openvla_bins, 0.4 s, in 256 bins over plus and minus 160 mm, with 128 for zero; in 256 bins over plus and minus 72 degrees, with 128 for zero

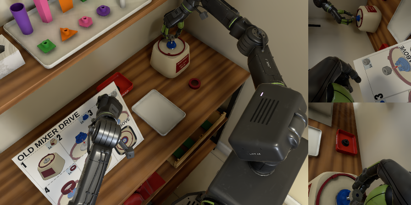R 80 -292 1343, -3 55 84, -95 24 -19, 17, tips 15 30 124, 24 62 126, 7 61 125, -10 43 56, -22 42 51. L -174 35 991, -59 9 80, -53 70 -47, 30, tips 15 -15 124, 15 -78 126, 7 -43 74, -10 -40 66, -22 -39 60. Base. Camera 1144, 1 -55 -84

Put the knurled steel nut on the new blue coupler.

127 132 134 128 128 128 6 128 128 128 128 128 128 128 128 128 128 128 128 128 128 128 128 128 128 128 128 128 81 128 128 128 128 128 128 128 128 128 128 128 128 128 128 128 128 128 128
